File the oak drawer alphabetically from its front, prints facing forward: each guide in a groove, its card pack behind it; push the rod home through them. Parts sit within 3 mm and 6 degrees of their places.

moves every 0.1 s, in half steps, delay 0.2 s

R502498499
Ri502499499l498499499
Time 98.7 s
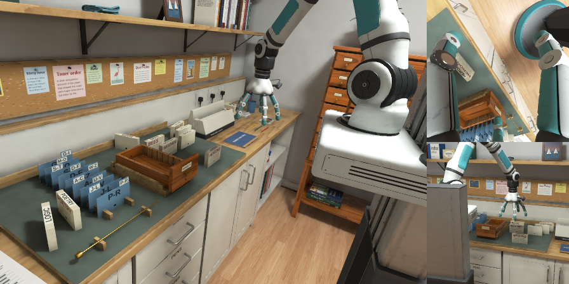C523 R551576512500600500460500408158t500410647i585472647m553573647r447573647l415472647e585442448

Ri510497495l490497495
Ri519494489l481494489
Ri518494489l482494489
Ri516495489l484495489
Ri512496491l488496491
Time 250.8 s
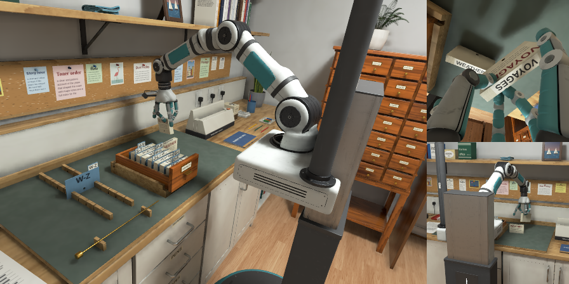C523 R454607561512599499576491564015t500484646i589471645m508513645r493513645l402468640e519504502

R476484442486434502500
R477484444486434502500m493476484l503501501
R475482445487434504500
R475484445485432507500t500529478m494476485r506475484l502501501
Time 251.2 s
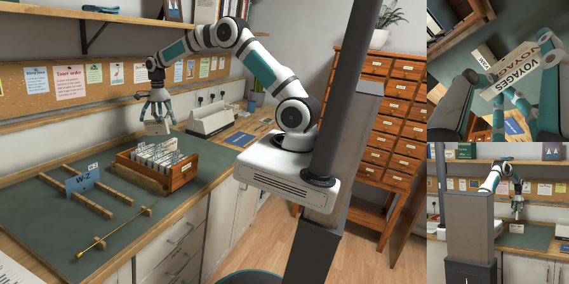C523 R448603548513599496534500594015t500484646i589471645m508513645r492513645l408470644e517502497

R476484442485432507500
R476484442485434505500
R475484443485434507500
R475486445486434508500m495476485r505476485l501500500
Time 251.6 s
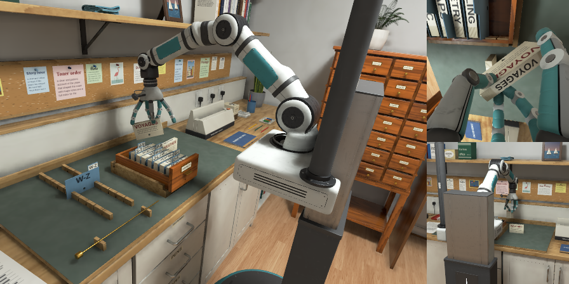C523 R442600536512599492484510598015t500484646i589471645m508513645r492513645l410471645e516500492

R476488442486434508500
R476494442486434508500
R478502446486438508500
R484516461490454507500
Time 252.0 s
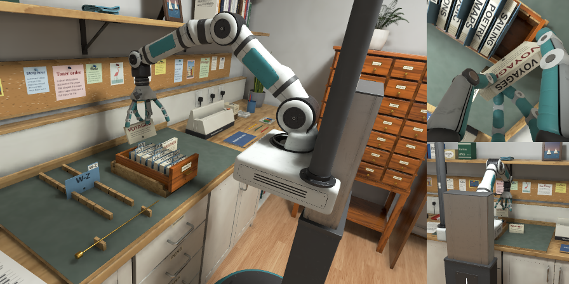C523 R436598523512598487437518576015t500483646i589471645m508513645r492513645l411471645e514499487

R491524478493472506500m496476486r504475486
R497516490497488503500
R501504498
R504498501
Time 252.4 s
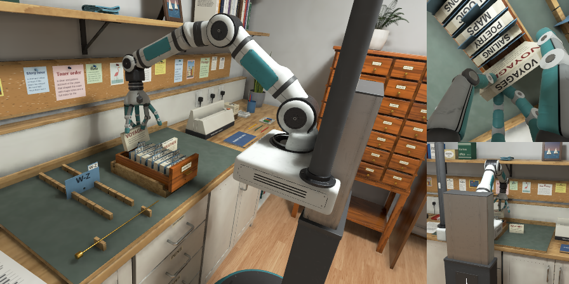C523 R433602515512598485417519552015t500483646i589471645m508513645r492513645l411471645e511501485

Rm497476486r503476485
hold
hold
Rt500530477r502476486
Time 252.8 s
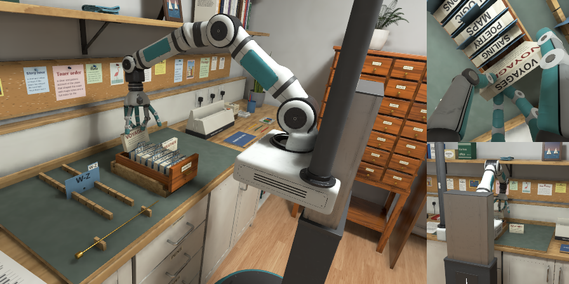C523 R433602515512598485417518552015t500483646i589471645m508512645r492512645l411471645e511501485

R505498503
hold
hold
R502496501m498477487r501476487
hold
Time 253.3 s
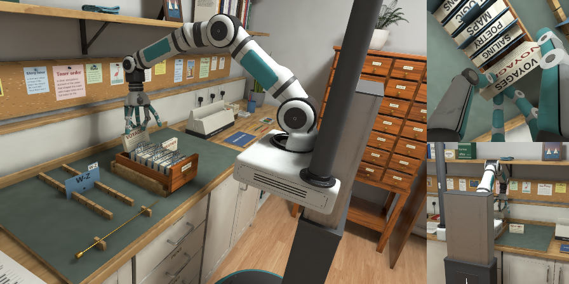C523 R433603515512598485417519552015t500483646i589471645m508512645r492512645l411471645e511501485

R506502500498500501500
R510508499494500500500
R510512499492500500500
R506514500
R504514499m499477487r500476486
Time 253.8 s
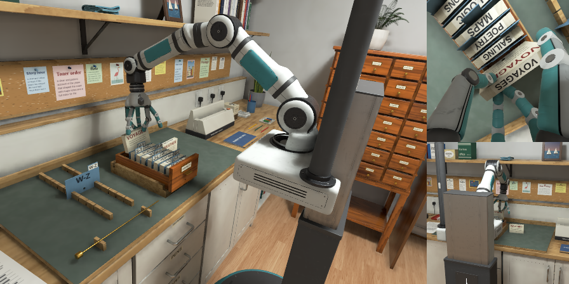C523 R434604515512598482417520552015t500483646i589471645m508512645r492512645l411471645e511501486

R504512499
R501512498
R498512494
R498512494498500501500t500531476m500477487r499476487
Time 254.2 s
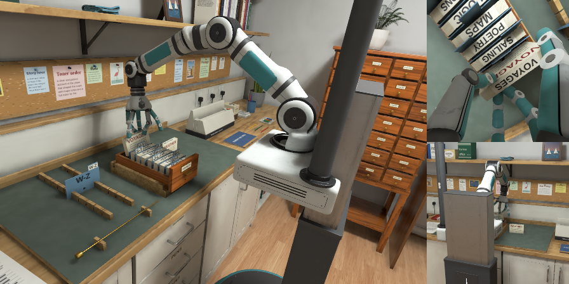C523 R434608515512597481417521552015t500483646i589471645m508512645r492512645l411471645e510503486

R502514499496500501500
R506522507495500504500
R510534512490500507500
R510540512490500507500m501477487
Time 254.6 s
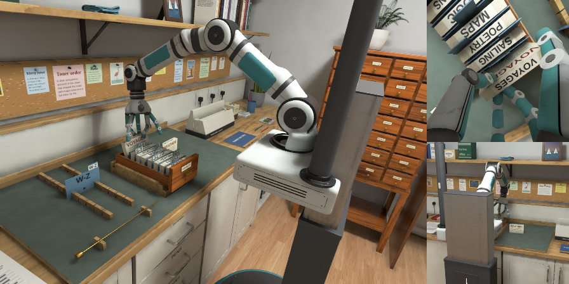C523 R434611514512597479417521551015t500483646i589471645m508512645r492512645l411471645e509504487

R506538507493500504500
R502524501
R504510501m502477488r498476488
hold
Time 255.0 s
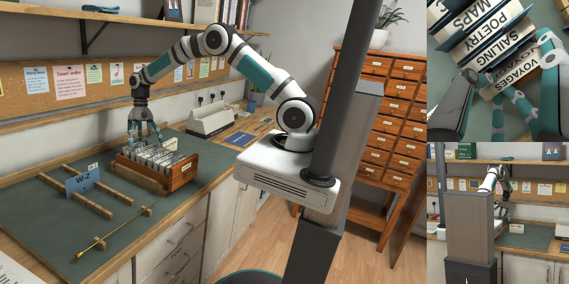C523 R435620516508596473416521550015t500483646i589471645m508512645r492512645l411471645e508508490

hold
R502496501
R502498501t500517490m500488495r500487495
R502500501t500499500m500499500r500499500
R502502499m501500500r499500500
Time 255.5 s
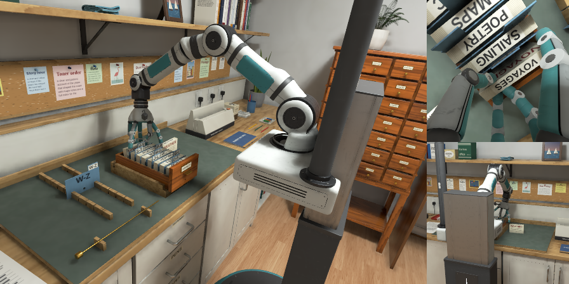C523 R435621516508596474416521550015t500483646i589471645m508512645r491512645l411471645e508509491

Rm501501500r499501500
Rt500501499
R502498501t500500499r499501499
R502492501t500497499m503503499r497503499
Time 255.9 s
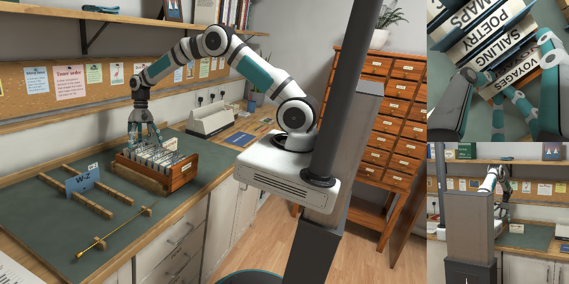C523 R435621516508596474416521550018t500480647i589471645m508513646r491513646l411471645e508509491

R502480501t500497499m504503499r496503499
R502466501m503503500r498502501
R502460501t500499500i508497496r498502501l492497496
R494456487502500501500t500500501i513496492m501502501r499502501l487496492
